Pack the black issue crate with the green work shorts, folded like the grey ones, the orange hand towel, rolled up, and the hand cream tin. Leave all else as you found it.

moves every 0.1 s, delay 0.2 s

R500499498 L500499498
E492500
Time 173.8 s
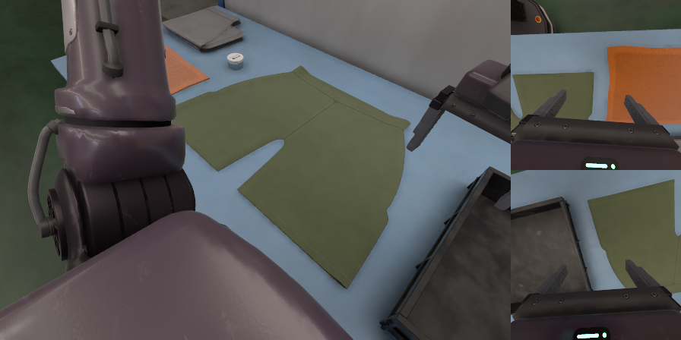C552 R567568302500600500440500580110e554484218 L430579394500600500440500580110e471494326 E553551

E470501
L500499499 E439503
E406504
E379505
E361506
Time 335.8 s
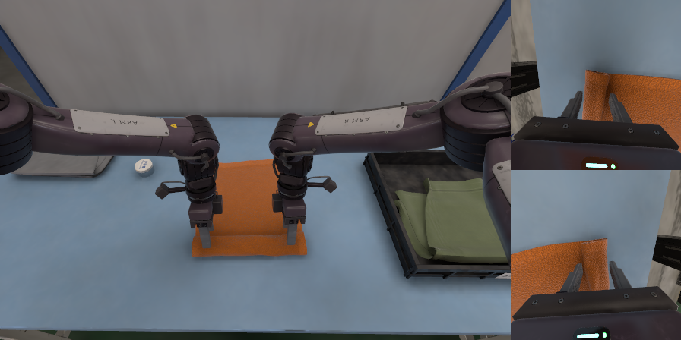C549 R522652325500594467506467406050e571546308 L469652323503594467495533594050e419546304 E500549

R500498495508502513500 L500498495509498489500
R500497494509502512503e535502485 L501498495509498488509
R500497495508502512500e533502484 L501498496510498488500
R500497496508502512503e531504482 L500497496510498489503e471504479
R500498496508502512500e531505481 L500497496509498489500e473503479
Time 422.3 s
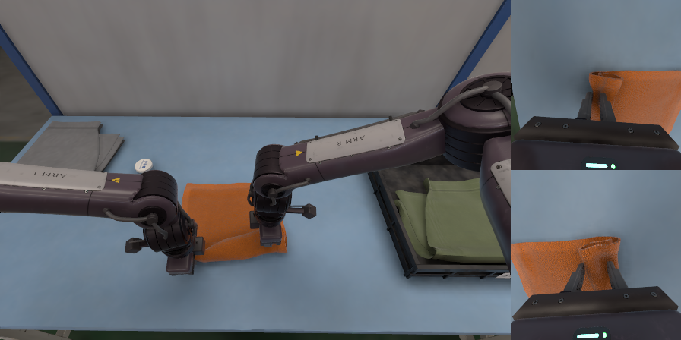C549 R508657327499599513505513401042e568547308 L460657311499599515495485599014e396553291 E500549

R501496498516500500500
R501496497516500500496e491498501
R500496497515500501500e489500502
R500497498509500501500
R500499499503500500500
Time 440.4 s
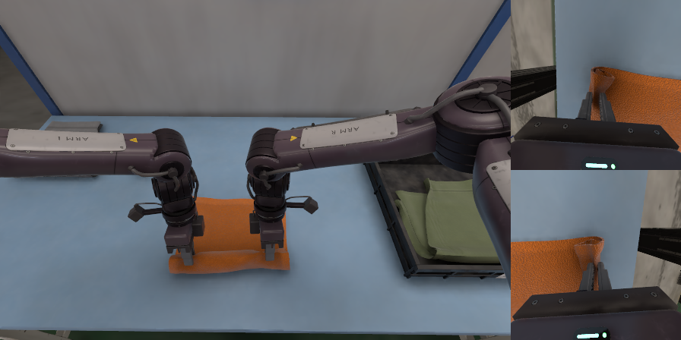C549 R508650311502594465505465406007e567548308 L460650308502594466494534594013e403549296 E500549

R500503509494500500500 L500502509494500500500
R500503509494500499500 L500502509494500500500
R501502508494500499500 L500503508494500500500e521500510
R500501505 L500501504
L501499501
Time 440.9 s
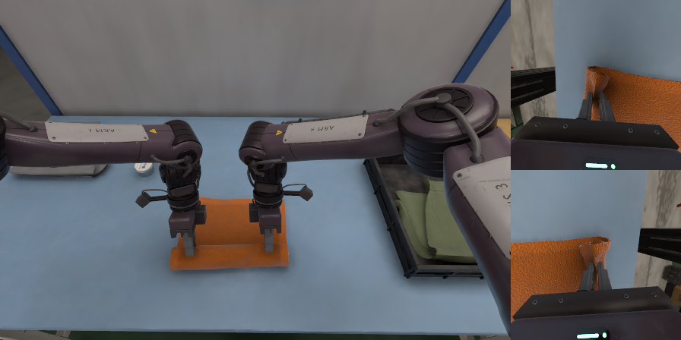C549 R508652316503588453504453412007e558551309 L460652314503589454495546589012e412550300 E500549

hold
hold
hold
R501499499
R501500501 L500500501
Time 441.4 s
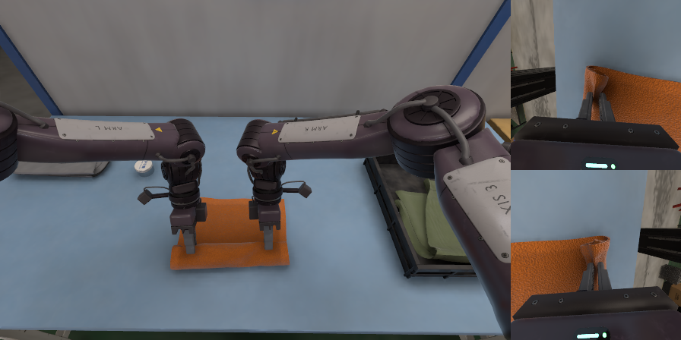C549 R508652317503588452505452412007e556551309 L460652315503588453495547588012e415549302 E500549

R501500504500500501500 L500501504499500499500
R500501506 L500502507
R500502507 L500502507
R501502507 L501502507
R500502506 L500502507
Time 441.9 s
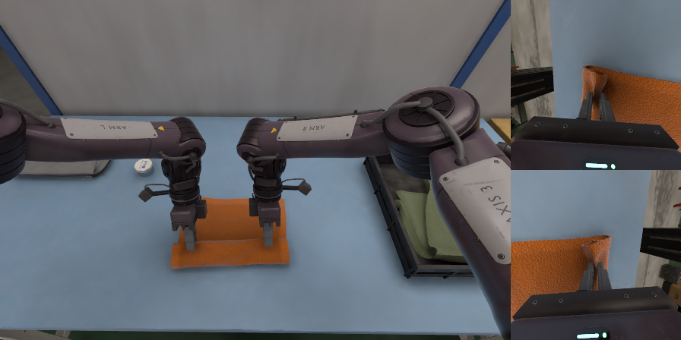C549 R508653320502588452505452412007e554552309 L460653317503587452495548587012e416550302 E500549

R500502506 L500502506501500501500
R501502505501500500500 L500502505
R501501505502500500500 L500501505502500500500
R501501505502500500500 L500501505
R501502504502500500500 L500501505502500500500
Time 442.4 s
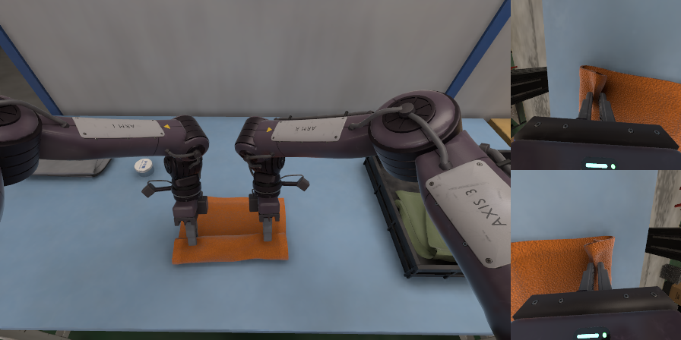C549 R508654324503588453505453412007e550553309 L459654321503588452495548588012e420551304 E500549

R501502504502500500500 L501502505502500500500
R501501503 L501501504502500500500
R501500501501500501500
hold
hold
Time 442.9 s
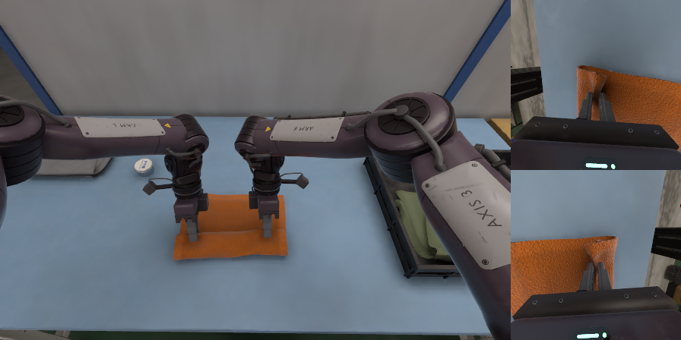C549 R508655327502589455505455411007e549553308 L459655324503589455495545589012e420551304 E500549

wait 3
L500499498
hold
hold
R500500498500501499509
R500500497500501499513
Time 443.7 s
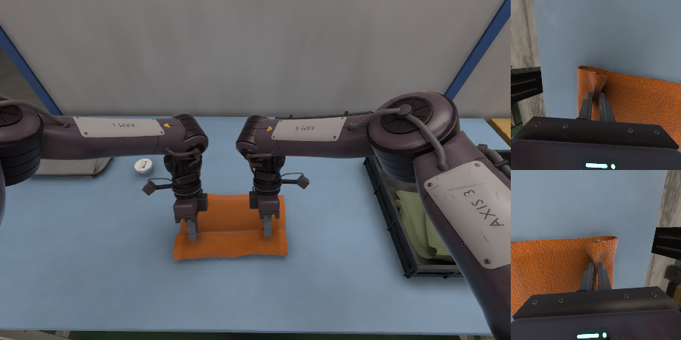C549 R508655327502590455505455411007e550553309 L459655324503589455495545589012e420551304 E500549

hold
R501499497
hold
R501498498501500500504
R501496499
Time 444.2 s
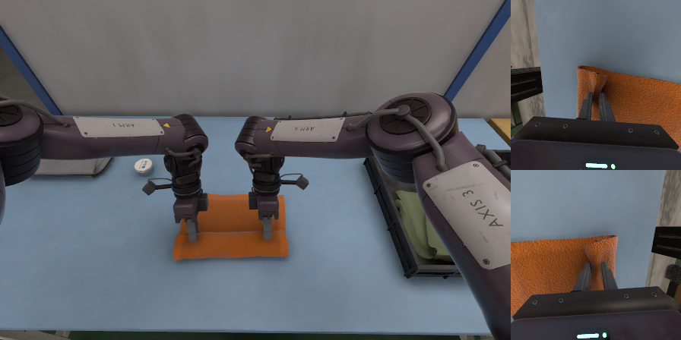C549 R507655326502589455504455411020e550554308 L459655324503589455495545589012e420551304 E500549

R501493499502500500504
R501492499
R501493499502500500500
R501493499e499493500
R501493499502500500505
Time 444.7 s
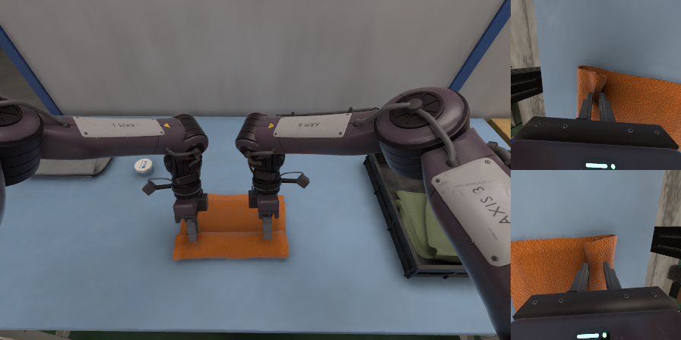C549 R507653327502590457504457410028e552552309 L459655324503589455495545589012e420551304 E500549

R501494498506500500500
R501495496510500501500
R501495496512500501500
R501496495512500501503
R500496495511500501500
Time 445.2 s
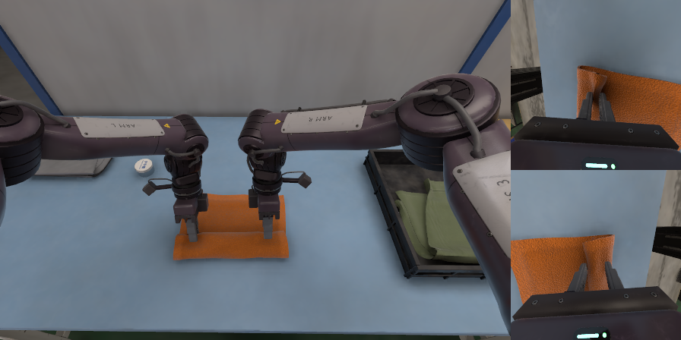C549 R508650326502594466504466406033e558547309 L459655324503589455495545589012e420551304 E500549

R500496496511500500500
R501499493512500500500
R501501490511500501500
R501501489511500501500
R501501489511500501503
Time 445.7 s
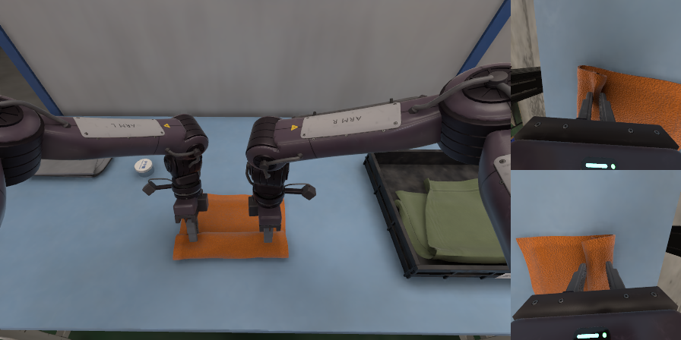C549 R507649324501599488505488401036e567544308 L459655324503589455495545589012e420551304 E500549

R501501489511500500500
R501502489511500500500e499498500
R501502489512500500500e498497500
R501501490511500501500
R501500493506499501500
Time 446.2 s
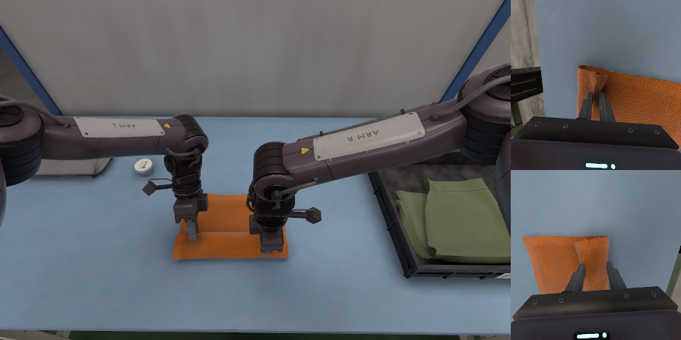C549 R508650319500600510505510401039e571543307 L459655324503589455495545589012e420551304 E500549

R500499497
hold
hold
hold
hold
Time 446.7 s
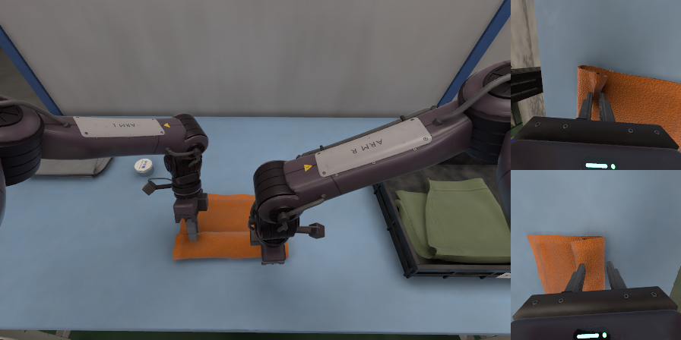C549 R508650316499598520505520402039e571542307 L459655324503589455495545589012e420551304 E500549

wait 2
R500504497502500499500 L501499499500500501500
R501509496504500499500
R501511495504500500500 L500500499501500501500
R501510495504500501500
R501507497
